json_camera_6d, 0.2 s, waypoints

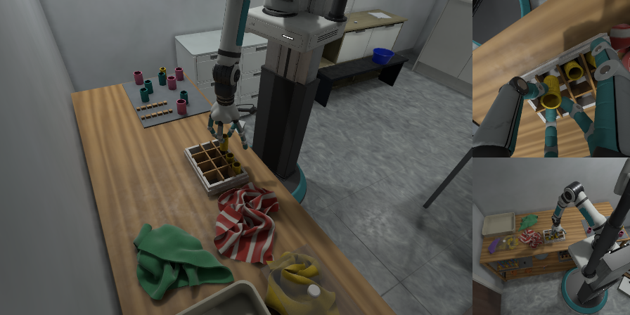R -45 -79 1025, -5 73 68, -79 38 -48, 26, tips 0 -21 146, 89 -29 145, 12 17 146, -13 17 146, -90 -29 145. Base. Camera 769, 5 -73 -68
{"arm": {"position": [-0.045, -0.079, 1.025], "rotation": [0.607, 0.563, -0.560, -0.793, 0.382, -0.475], "gripper": 0.026, "thumb": [0.000, -0.021, 0.146], "index": [0.089, -0.029, 0.145], "middle": [0.012, 0.017, 0.146], "ring": [-0.013, 0.017, 0.146], "little": [-0.090, -0.029, 0.145]}, "base": [0.000, 0.000, 0.000]}

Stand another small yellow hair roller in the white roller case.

{"arm": {"position": [-0.047, -0.046, 1.056], "rotation": [0.607, 0.563, -0.561, -0.793, 0.382, -0.474], "gripper": 0.011, "thumb": [0.000, -0.010, 0.141], "index": [0.089, -0.029, 0.146], "middle": [0.006, 0.009, 0.141], "ring": [-0.007, 0.009, 0.141], "little": [-0.089, -0.029, 0.145]}, "base": [0.000, 0.000, 0.000]}
